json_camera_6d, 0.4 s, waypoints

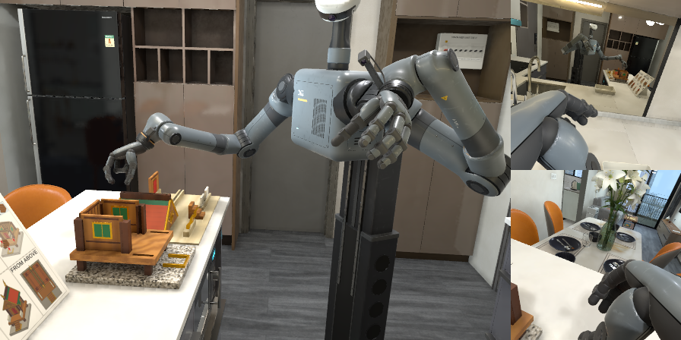R -438 31 1300, -10 98 -14, -100 -10 1, 35, tips 17 21 124, 26 72 125, 6 72 125, -13 40 67. L 163 -45 675, -73 68 -8, -23 -14 96, 96, tips 17 13 122, 29 -106 123, 6 -107 125, -18 -107 121. Base. Camera 1493, 3 -96 -27
{"right": {"position": [-0.438, 0.031, 1.300], "rotation": [0.002, -0.143, -0.990, -0.995, -0.097, 0.012], "gripper": 0.035, "thumb": [0.017, 0.021, 0.124], "index": [0.026, 0.072, 0.125], "middle": [0.006, 0.072, 0.125], "ring": [-0.013, 0.040, 0.067]}, "left": {"position": [0.163, -0.045, 0.675], "rotation": [-0.641, -0.721, -0.262, -0.232, -0.143, 0.962], "gripper": 0.096, "thumb": [0.017, 0.013, 0.122], "index": [0.029, -0.106, 0.123], "middle": [0.006, -0.107, 0.125], "ring": [-0.018, -0.107, 0.121]}, "base": [0.000, 0.000, 0.000]}

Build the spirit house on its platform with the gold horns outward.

{"right": {"position": [-0.428, 0.015, 1.443], "rotation": [-0.014, -0.144, -0.989, -0.997, -0.079, 0.026], "gripper": 0.035, "thumb": [0.017, 0.021, 0.124], "index": [0.026, 0.072, 0.124], "middle": [0.006, 0.072, 0.124], "ring": [-0.013, 0.040, 0.066]}, "left": {"position": [0.163, -0.045, 0.676], "rotation": [-0.641, -0.721, -0.261, -0.233, -0.142, 0.962], "gripper": 0.096, "thumb": [0.017, 0.013, 0.122], "index": [0.029, -0.106, 0.124], "middle": [0.006, -0.107, 0.125], "ring": [-0.018, -0.107, 0.121]}, "base": [0.000, 0.000, 0.000]}
